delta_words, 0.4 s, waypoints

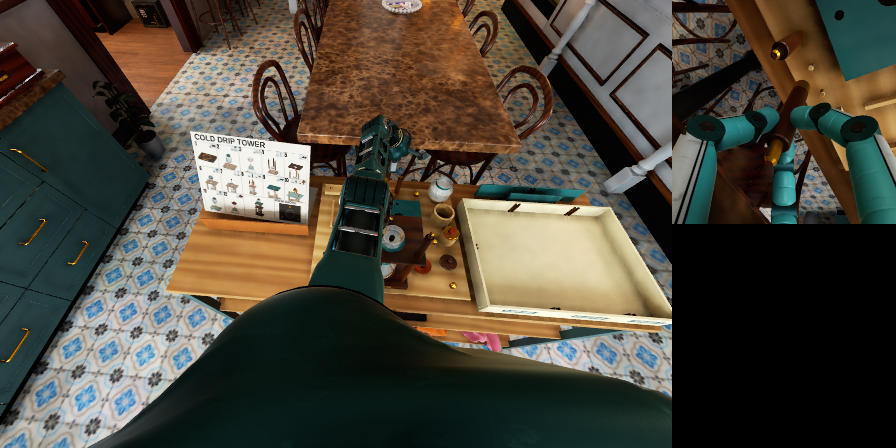R 194 631 634, 11 96 26, -88 22 -42, 14, tips 0 -14 151, 13 8 151, -14 8 151. Base. Head -11 59. Camera 817, 0 85 52, 100 0 0

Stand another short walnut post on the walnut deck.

R up 45 open 8t500527483i468481474m533481473 B500500500
